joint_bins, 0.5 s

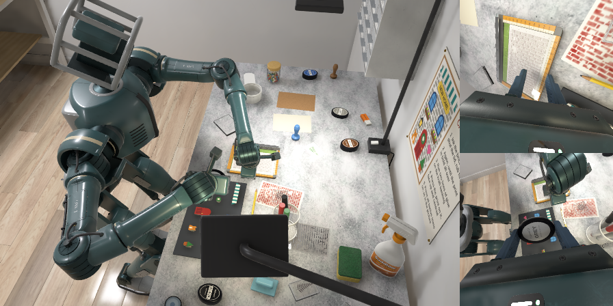R joints 108 70 -93 112 -45 70 -50, 396 -180 214, -1 71 -71, 100 1 -1, 69. L joints 99 -3 -113 71 -83 99 71, 475 35 37, 0 49 -87, 1 -87 -49, 39. Torso joints 270. Base. Camera 590 -864 1086, -14 67 -73, 98 19 -2

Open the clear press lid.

128 128 128 128 128 128 128 144 142 105 111 106 141 158 117 90 128 128 128 128
